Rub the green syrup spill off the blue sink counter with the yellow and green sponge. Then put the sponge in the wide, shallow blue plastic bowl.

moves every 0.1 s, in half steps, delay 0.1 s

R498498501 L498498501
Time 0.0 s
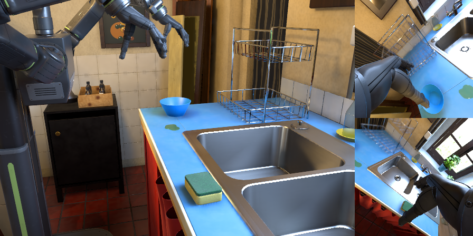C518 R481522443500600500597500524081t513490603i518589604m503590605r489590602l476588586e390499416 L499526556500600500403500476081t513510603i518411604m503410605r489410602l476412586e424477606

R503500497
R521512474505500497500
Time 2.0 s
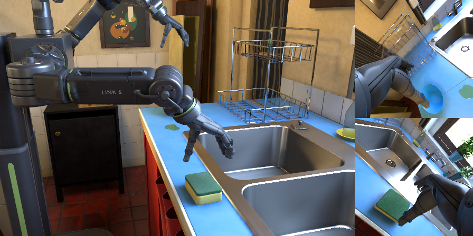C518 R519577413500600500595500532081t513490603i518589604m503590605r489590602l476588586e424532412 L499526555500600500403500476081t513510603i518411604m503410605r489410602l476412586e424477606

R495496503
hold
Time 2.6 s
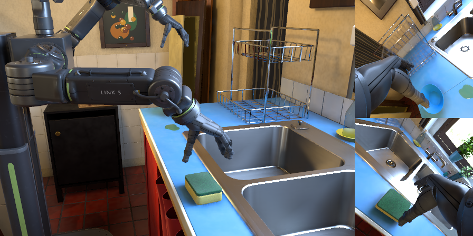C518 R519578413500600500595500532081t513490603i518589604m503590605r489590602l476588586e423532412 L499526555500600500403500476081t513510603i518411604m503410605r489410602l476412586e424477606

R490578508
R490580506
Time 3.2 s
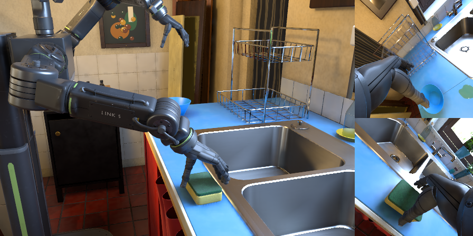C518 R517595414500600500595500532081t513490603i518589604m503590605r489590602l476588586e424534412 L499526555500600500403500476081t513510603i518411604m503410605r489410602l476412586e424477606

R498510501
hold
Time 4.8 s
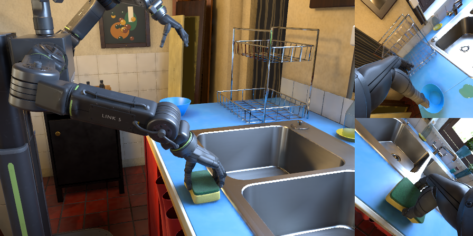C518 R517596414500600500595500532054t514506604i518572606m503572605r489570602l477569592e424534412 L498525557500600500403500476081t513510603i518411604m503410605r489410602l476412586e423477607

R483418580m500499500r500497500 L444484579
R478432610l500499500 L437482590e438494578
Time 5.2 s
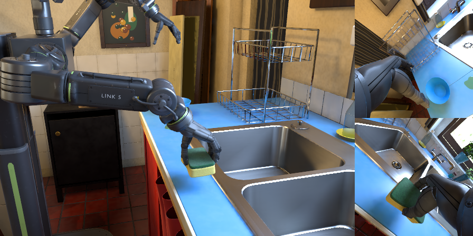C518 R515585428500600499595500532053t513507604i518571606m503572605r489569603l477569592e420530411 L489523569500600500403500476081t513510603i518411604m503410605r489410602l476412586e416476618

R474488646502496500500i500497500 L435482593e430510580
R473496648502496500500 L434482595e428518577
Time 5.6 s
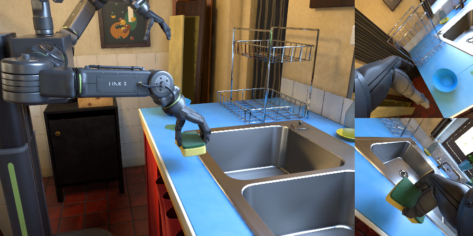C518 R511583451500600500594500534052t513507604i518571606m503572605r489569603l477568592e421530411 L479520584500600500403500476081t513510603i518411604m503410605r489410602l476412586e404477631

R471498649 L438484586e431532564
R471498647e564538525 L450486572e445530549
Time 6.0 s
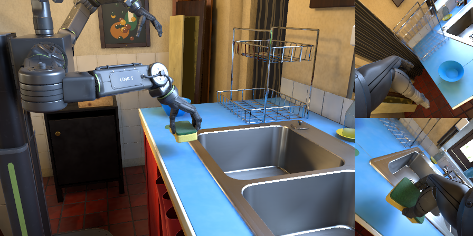C518 R506583475500600500594500535052t513507604i518571606m503572605r489569603l477568592e429536414 L470518597501600500403500476081t513510603i518411604m503410605r489410602l476412586e392482642

R473498648 L488496516
R474498646502496500500
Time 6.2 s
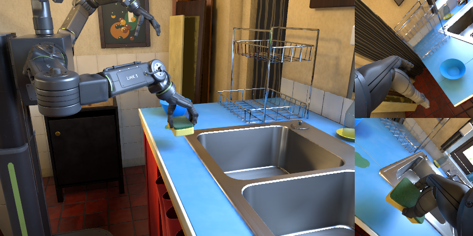C518 R504583487500600500593500536052t513507604i518571606m503571605r489569603l477568592e435539417 L468517600500600500403500476081t513510603i518411604m503410605r489410602l476412586e389484645

R474500646 L496498501
R472508645e596532589
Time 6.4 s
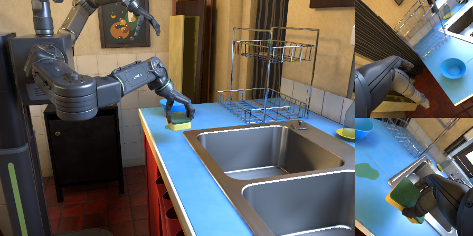C518 R502583499500600500593500537052t513507604i518571606m503571605r489568603l477568592e443543422 L468517600500600500403500476081t513510603i518411604m503410605r489410602l476412586e389484645

R472518643500498498500e593516594
R476536628500498498500e582498589
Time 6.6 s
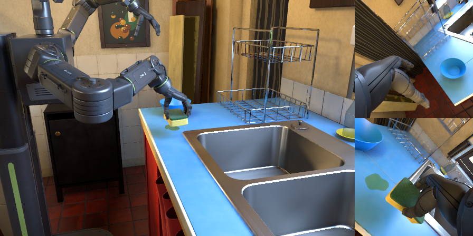C518 R500584511500600500593500537052t513507604i518571606m503571605r489568603l477568592e450547429 L468517600500600500403500476081t513510603i518411604m503410605r489410602l476412586e389484645

R478552608e567488580
R483562580e550486565
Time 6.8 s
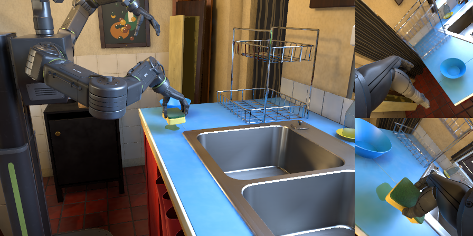C518 R498587522500600500593500538052t513507604i518571606m503571605r489568603l477568592e458547437 L468517600500600500403500476081t513510603i518411604m503410605r489410602l476412586e389484645

R487562556e535494551
R490554535
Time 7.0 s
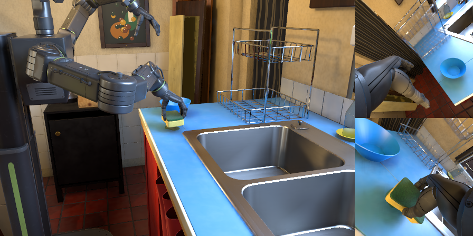C518 R497592529500600500593500538052t513507604i518571606m503571605r489568603l477568592e462546443 L468517600500600500403500476081t513510603i518411604m503410605r489410602l476412586e389484645

R493542521
R496526509
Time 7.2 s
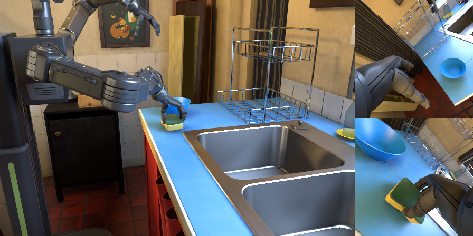C518 R496597532500600500593499538052t513507604i518571606m503571605r489568603l477568592e464546446 L468517600500600500403500476081t513510603i518411604m503410605r489410602l476412586e389484645

hold
R498504501t500506500
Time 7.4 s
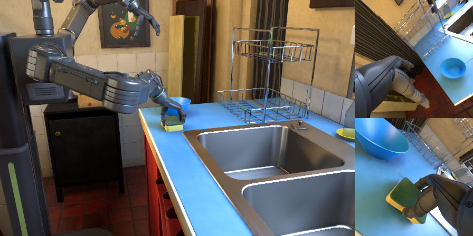C518 R496598532501600500593499538052t513507604i518571605m503571605r489568603l477568592e465547448 L468517600500600500403500476081t513510603i518411604m503410605r489410602l476412586e389484645

Rm500499500l500499500
hold
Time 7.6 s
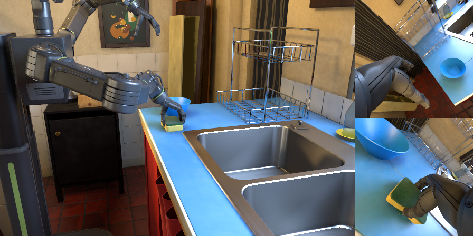C518 R496599532501600501593499538052t513507604i517571605m503571605r489568603l477568592e465548448 L468517600500600500403500476081t513510603i518411604m503410605r489410602l476412586e389484645

hold
hold
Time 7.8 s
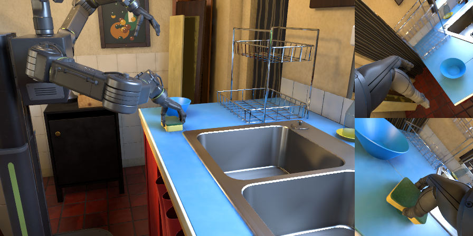C518 R496599533501600501593499538052t513507604i517571605m503571605r489568603l477568592e465548448 L468517600500600500403500476081t513510603i518411604m503410605r489410602l476412586e389484645

hold
L496498499
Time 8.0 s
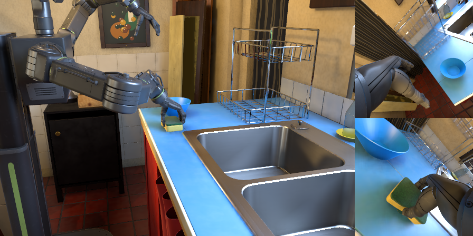C518 R496599533501600501593499538052t513507604i517571605m503571605r489568603l477568592e465548448 L468517600500600500403500476081t513510603i518411604m503410605r489410602l476412586e389484645

hold
hold
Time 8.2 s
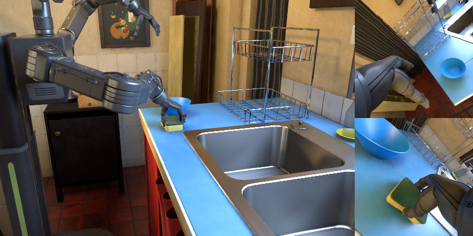C518 R496599533501600501593499538052t513507604i517571605m503571605r489568603l477568592e465548448 L468517600500600500403500476081t513510603i518411604m503410605r489410602l476412586e389484645

hold
hold
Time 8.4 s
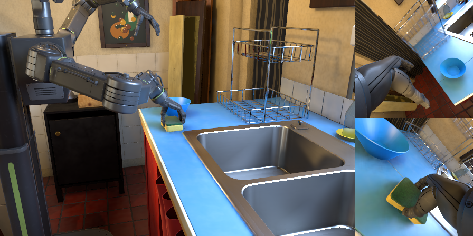C518 R496599533501600501593499538052t513507604i517571605m503571605r489568603l477568592e465548448 L468517600500600500403500476081t513510603i518411604m503410605r489410602l476412586e388484645

hold
hold
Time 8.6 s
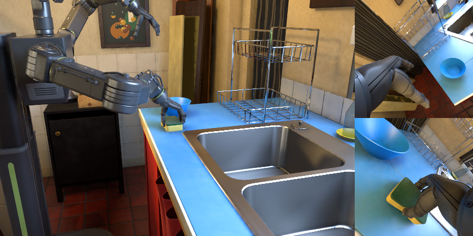C518 R496599533501600501593499538052t513507604i517571605m503571605r489568603l477568592e465548448 L468517600500600500403500476081t513510603i518411604m503410605r489410602l476412586e388484645

hold
hold
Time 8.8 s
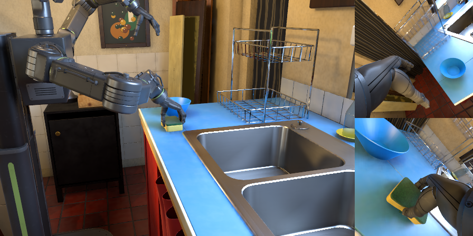C518 R496599533501600501593499538052t513507604i517571605m503571605r489568603l477568592e465548448 L468517600500600500403500476081t513510603i518411604m503410605r489410602l476412586e388484645

hold
hold
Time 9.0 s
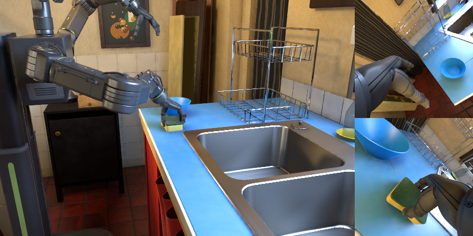C518 R496599533501600501593499538052t513507604i517571605m503571605r489568603l477568592e465548448 L468517600500600500403500476081t513510603i518411604m503410605r489410602l476412586e388484645

hold
hold
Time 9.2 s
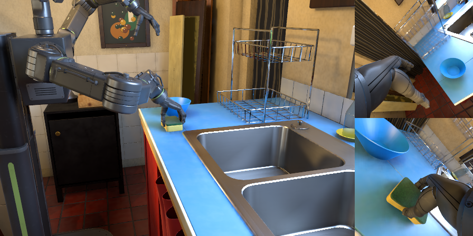C518 R496599533501600501593499538052t513507604i517571605m503571605r489568603l477568592e465548448 L468517600500600500403500476081t513510603i518411604m503410605r489410602l476412586e388484645

hold
hold
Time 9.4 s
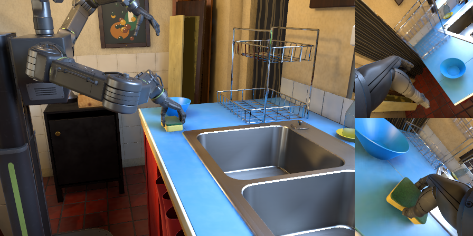C518 R496599533501600501593499538052t513507604i517571605m503571605r489568603l477568592e465548448 L468517600500600500403500476081t513510603i518411604m503410605r489410602l476412586e388484645

hold
hold
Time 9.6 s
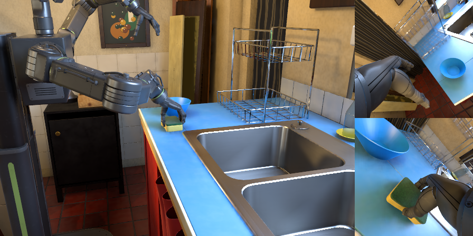C518 R496599533501600501593499538052t513507604i517571605m503571605r489568603l477568592e465548448 L468517600500600500403500476081t513510603i518411604m503410605r489410602l476412586e388484645

hold
hold
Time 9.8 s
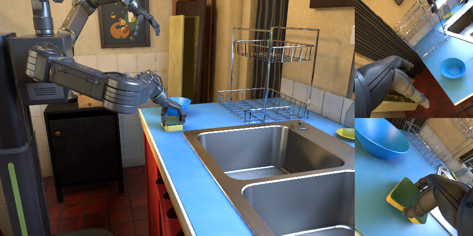C518 R496599533501600501593499538052t513507604i517571605m503571605r489568603l477568592e465548448 L468517600500600500403500476081t513510603i518411604m503410605r489410602l476412586e388484645

hold
hold
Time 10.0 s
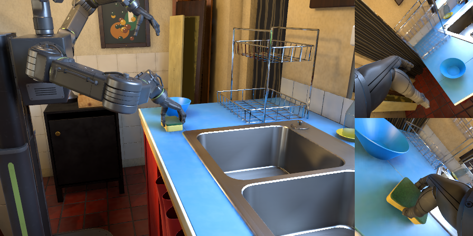C518 R496599533501600501593499538052t513507604i517571605m503571605r489568603l477568592e465548448 L468517600500600500403500476081t513510603i518411604m503410605r489410602l476412586e388484645

hold
hold
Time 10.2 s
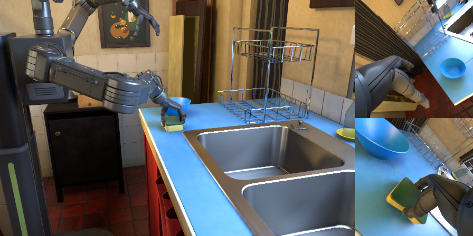C518 R496599533501600501593499538052t513507604i517571605m503571605r489568603l477568592e465548448 L468517600500600500403500476081t513510603i518411604m503410605r489410602l476412586e388484645

hold
R495504503
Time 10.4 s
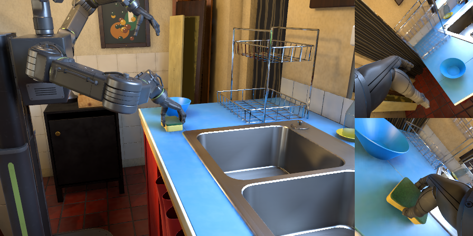C518 R496599533501600501593499538052t513507604i517571605m503571605r489568603l477568592e465548448 L468517600500600500403500476081t513510603i518411604m503410605r489410602l476412586e388484645

R492508506
R492508515
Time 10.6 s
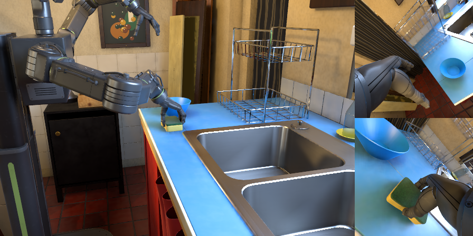C518 R496599533501600501593499538052t513507604i517571605m503571605r489568603l477568592e465548448 L468517600500600500403500476081t513510603i518411604m503410605r489410602l476412586e388484645

R498506518
R513504507
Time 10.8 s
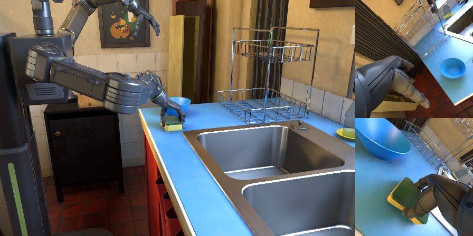C518 R496599534501600501593499538051t513507604i517570605m503571605r489568603l477568592e465548449 L468517600500600500403500476081t513510603i518411604m503410605r489410602l476412586e388484645

R523502489
R520502466t500507500i500498500
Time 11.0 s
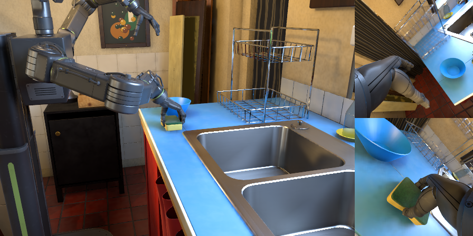C518 R496599535501600501592499538051t513507604i517570605m503571605r489567603l477568592e466549450 L468517600500600500403500476081t513510603i518411604m503410605r489410602l476412586e388484645

R509502453
R484502463
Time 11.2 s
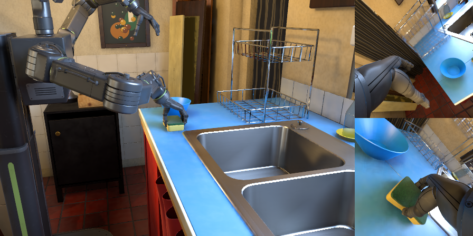C518 R498599532501600501592499538051t514507605i518570605m503571605r489567603l477568592e465548449 L468517601500600500403500476081t513510603i518411604m503410605r489410602l476412586e388484645

R463502489i500497500m500499500l500499500 L497498497
R458502523r500498500e511504521
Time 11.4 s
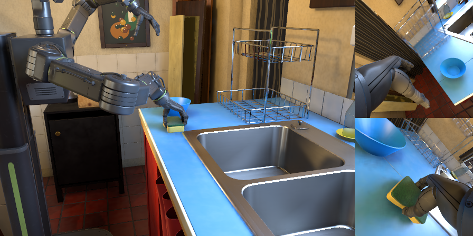C518 R497599529501600501593499538050t514508605i517571605m503571606r489568603l477568592e463548445 L468517600500600500403500476081t513510603i518411604m503410605r489410602l476412586e388484645

R466502549e528496548
R493502556e534486557
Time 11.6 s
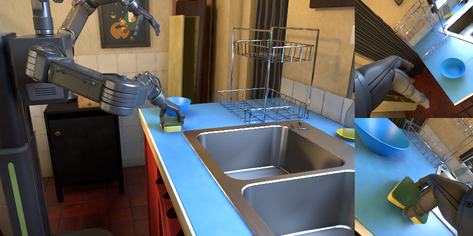C518 R494599531501600501593499538050t513509604i517570605m503571606r489568603l477568591e464548446 L467517600500600500403500476081t513510603i518411604m503410605r489410602l476412586e388484645

R521502548m500498500r501497500e529484550
R545502519
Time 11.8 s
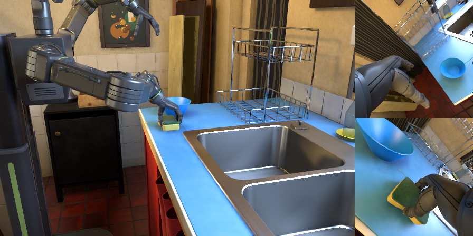C518 R494599536501600501593499538050t512508604i517570605m503571606r489567603l477568591e466547450 L467517600500600500403500476081t513510603i518411604m503410605r489410602l476412586e388484645

R556500489l500499500
R545502457t500507500
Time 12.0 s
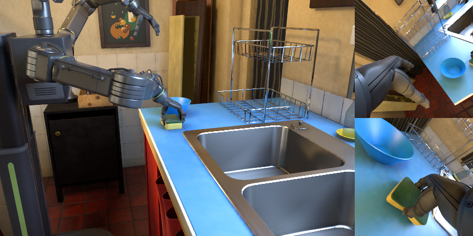C518 R497599538500600500593500538049t513508604i517569605m503570606r489566603l477567591e468546453 L467517601500600500403500476081t513510603i518411604m503410605r489410602l476412586e388484645

R527502437
R498502430
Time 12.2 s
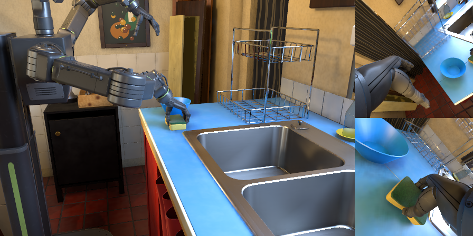C518 R501599535500600500592500538049t514508605i517569605m503570606r490566603l477567591e467545452 L467517601500600500403500476081t513510603i518411604m503410605r489410602l476412586e388484645

R470502437
R447502463i500497500
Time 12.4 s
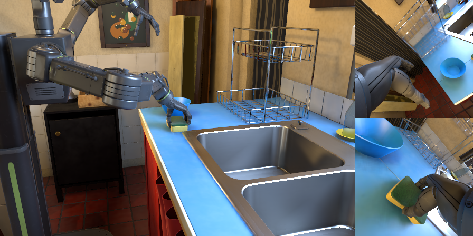C518 R501599529501600501592499538049t514509605i518570605m503570606r490566603l477567591e465545447 L467517601500600500403500476081t513510603i518411604m503410605r489410602l476412586e388484645

R434502491l500499500
R440502521e508506516
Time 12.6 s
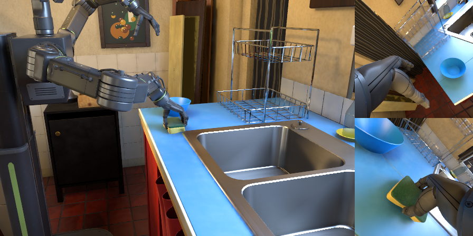C518 R497599527501600501592499538049t514509605i518570605m503570606r490567603l477567591e463545443 L467517600500600500403500476081t513510603i518411604m503410605r489410602l476412586e388484645

R454502547
R481502563e537500562
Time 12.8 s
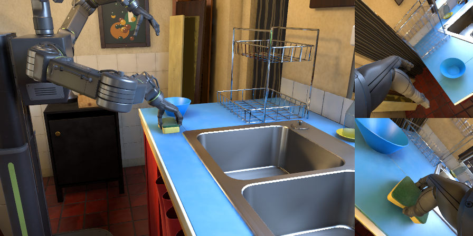C518 R492599528501600501593499538048t513509605i517570605m503570606r490567603l477567591e462545443 L467517600500600500403500476081t513510603i518411604m503410605r489410602l476412586e388484645

R505502565e538490565
R526502537r500497499e525482541
